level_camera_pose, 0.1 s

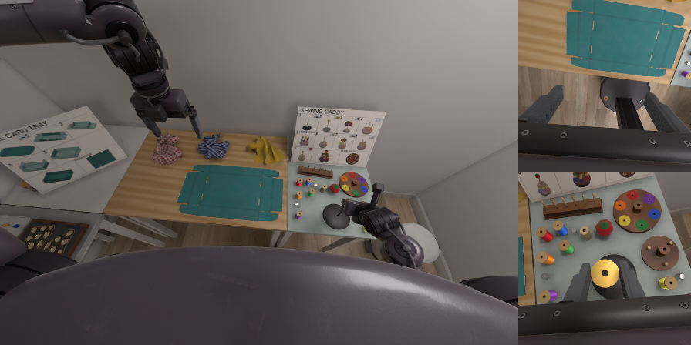R 351 629 248, 13 80 58, 97 0 -23, 37. L -229 358 351, 0 100 0, 100 0 -5, 110. Base. Camera 821, 0 85 52, 100 0 0
R588657312513580558597500477037 L443590338500600500600500495110 B500500500

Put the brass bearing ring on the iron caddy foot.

R592658313513580558598500478000
